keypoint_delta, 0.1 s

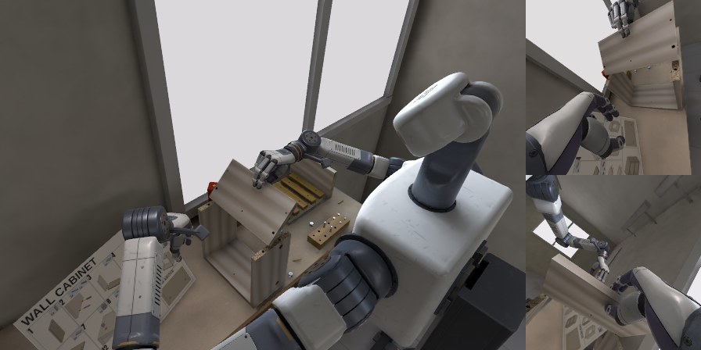R 17 685 780, -57 61 -55, -44 -79 -42, 10, tips 15 35 124, 23 60 125, 7 60 126, -10 43 56, -22 42 51. L -176 713 566, 1 100 0, -12 0 -99, 36, tips 15 -21 124, 24 -73 126, 7 -73 125, -10 -40 66, -22 -39 59. Base. Camera 1031, 2 64 77, 100 -4 0

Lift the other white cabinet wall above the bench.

R495523494481469484493483495t502525490i498487495m498487493r500500500l500500500 L500500500501500504500500495t500500500m500500500r500500500l500500500 B500500500
